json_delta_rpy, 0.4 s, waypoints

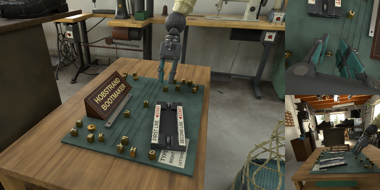R 677 -12 79, 5 49 -87, 99 -12 -1, 29. Base. Camera 585 728 432, 22 -84 -50, -97 -25 0

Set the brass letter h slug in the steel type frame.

{"arm": {"position": {"x": 2.4, "y": -1.4, "z": -27.9}, "rotation": {"roll": 0.5, "pitch": -0.6, "yaw": -1.6}}, "base": {"forward": 0.2, "left": 0.0, "turn_left": 0.0}}
